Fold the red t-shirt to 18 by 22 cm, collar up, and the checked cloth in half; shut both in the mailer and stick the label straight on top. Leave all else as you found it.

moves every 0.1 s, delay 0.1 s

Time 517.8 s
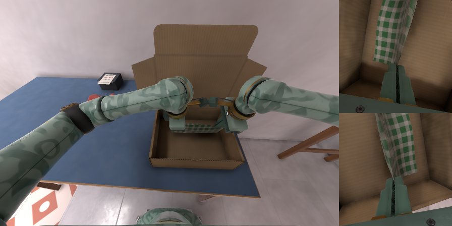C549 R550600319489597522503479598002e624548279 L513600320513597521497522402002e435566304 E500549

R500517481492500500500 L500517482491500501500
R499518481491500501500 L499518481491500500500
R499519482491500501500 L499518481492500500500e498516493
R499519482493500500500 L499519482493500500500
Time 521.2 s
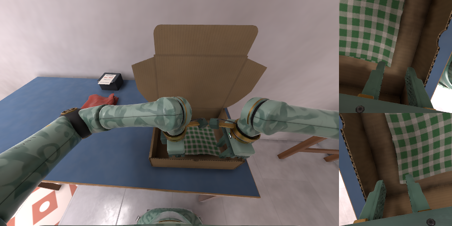C549 R550605297488599501503499600032e626549276 L510605298512599500500500400033e433568303 E500549

R499474506500500501500 L494475507498488501500
R499477506500500501503 L494477507499488501500e497477506
R499482506 L495482506499490501500
R499487504500500501500 L496486504499492501500
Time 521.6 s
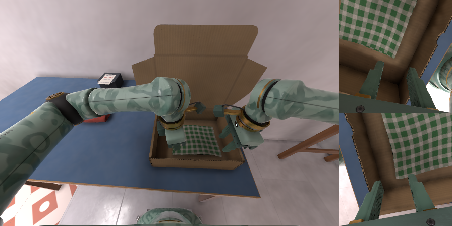C549 R550594300486599501503500600040e626543277 L508595301511599500516498401038e431557306 E500549

R500493502 L498492503499495501500
L499497500500498500503
R500499500
L500500500500500500500
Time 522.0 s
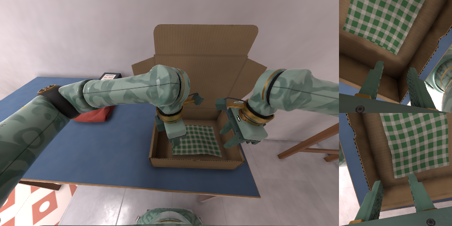C549 R549591301485599501502500600040e626542277 L507591302510599500524497403041e430553307 E500549

hold
hold
hold
hold
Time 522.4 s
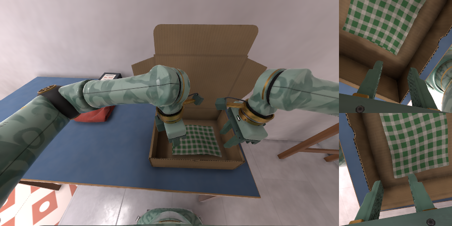C549 R549591301485599501503500600040e626542277 L507591302510599500524497403041e430553307 E500549

hold
B500505500
B499515499
B499527498
B499537497
B498546496
